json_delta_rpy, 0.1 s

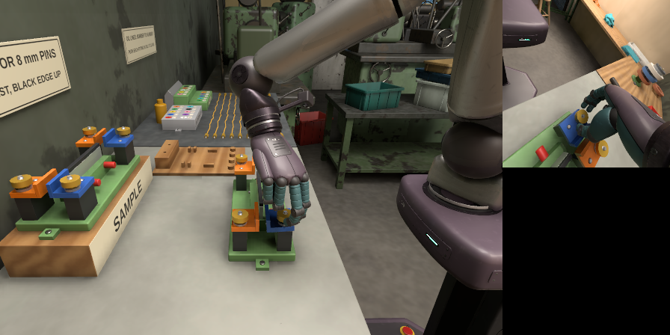R 429 76 101, 1 0 -100, -43 90 -1, 32, tips 15 24 124, 23 71 126, 6 70 126, -9 40 66, -21 39 59. Base. Camera 502 531 408, -3 -90 -44, -100 2 1

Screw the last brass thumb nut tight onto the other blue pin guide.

{"arm": {"position": {"x": 0.4, "y": 0.1, "z": -0.7}, "rotation": {"roll": -0.1, "pitch": 0.0, "yaw": 5.1}}}
